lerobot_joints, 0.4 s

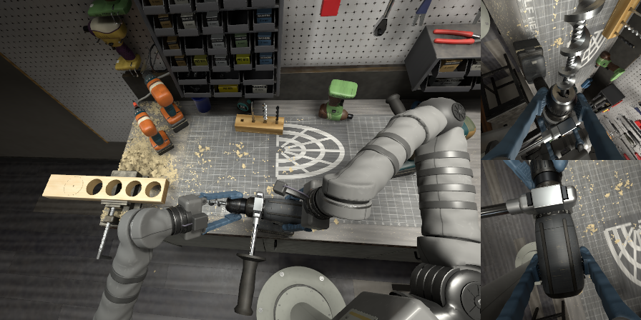R joints 102 47 -70 140 -116 113 13, 358 -118 225, 27 19 -95, 70 -71 5, 62. L joints 71 35 -52 107 -96 90 -108, 464 -9 234, -14 -78 -61, 57 -57 59, 46. Camera 267 27 898, 41 -17 -90, -58 -81 -11
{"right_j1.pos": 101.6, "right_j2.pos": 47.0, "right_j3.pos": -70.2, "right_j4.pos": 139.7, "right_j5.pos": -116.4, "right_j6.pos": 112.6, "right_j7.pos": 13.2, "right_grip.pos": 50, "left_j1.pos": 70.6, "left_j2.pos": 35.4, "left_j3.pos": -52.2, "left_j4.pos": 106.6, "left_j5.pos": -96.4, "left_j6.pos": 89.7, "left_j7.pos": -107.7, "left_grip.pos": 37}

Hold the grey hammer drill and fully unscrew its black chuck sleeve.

{"right_j1.pos": 101.2, "right_j2.pos": 47.2, "right_j3.pos": -70.2, "right_j4.pos": 139.9, "right_j5.pos": -116.5, "right_j6.pos": 112.4, "right_j7.pos": 13.7, "right_grip.pos": 36, "left_j1.pos": 34.5, "left_j2.pos": 37.0, "left_j3.pos": -31.2, "left_j4.pos": 118.8, "left_j5.pos": -85.4, "left_j6.pos": 56.1, "left_j7.pos": -145.3, "left_grip.pos": 24}
